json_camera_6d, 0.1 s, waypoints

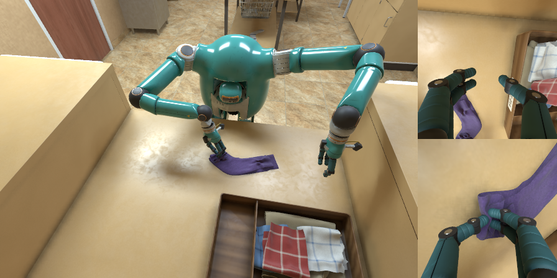R 42 70 1056, 27 76 59, 69 27 -67, 0, tips 0 -6 140, 12 9 143, -12 10 143. L 437 107 817, 9 74 67, -23 67 -71, 39, tips 0 29 146, 12 -28 147, -12 -28 147. Base. Camera 878, -5 -64 -77
{"right": {"position": [0.042, 0.070, 1.056], "rotation": [0.672, -0.587, 0.451, 0.689, 0.274, -0.671], "gripper": 0.000, "thumb": [0.000, -0.006, 0.140], "index": [0.012, 0.009, 0.143], "middle": [-0.012, 0.010, 0.143]}, "left": {"position": [0.437, 0.107, 0.817], "rotation": [0.970, 0.089, -0.225, -0.226, 0.669, -0.709], "gripper": 0.039, "thumb": [0.000, 0.029, 0.146], "index": [0.012, -0.028, 0.147], "middle": [-0.012, -0.028, 0.147]}, "base": [0.000, 0.000, 0.000]}

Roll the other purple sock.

{"right": {"position": [0.044, 0.072, 1.056], "rotation": [0.672, -0.589, 0.448, 0.685, 0.266, -0.678], "gripper": 0.000, "thumb": [0.000, 0.001, 0.138], "index": [0.012, 0.002, 0.141], "middle": [-0.012, 0.002, 0.141]}, "left": {"position": [0.437, 0.108, 0.817], "rotation": [0.968, 0.088, -0.236, -0.233, 0.670, -0.705], "gripper": 0.039, "thumb": [0.000, 0.028, 0.146], "index": [0.012, -0.028, 0.147], "middle": [-0.012, -0.027, 0.147]}, "base": [0.000, 0.000, 0.000]}
